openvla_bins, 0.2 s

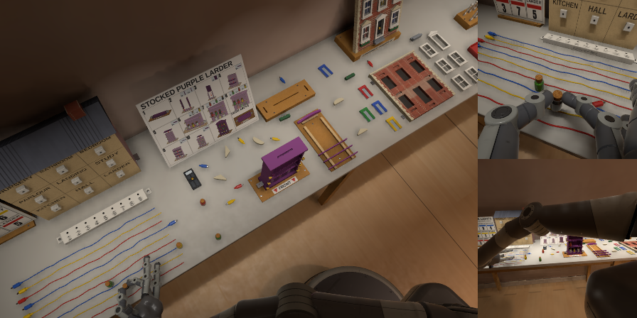R -367 428 1158, -65 -38 66, 66 -71 25, 11, tips 0 -18 176, 30 111 168, 0 16 178, -30 113 167. Base. Camera 1300, 0 -39 -92

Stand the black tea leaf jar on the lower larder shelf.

128 123 117 128 128 128 0 128 128 128 128 127 129 128 127 128 128 130 127 128 128 128
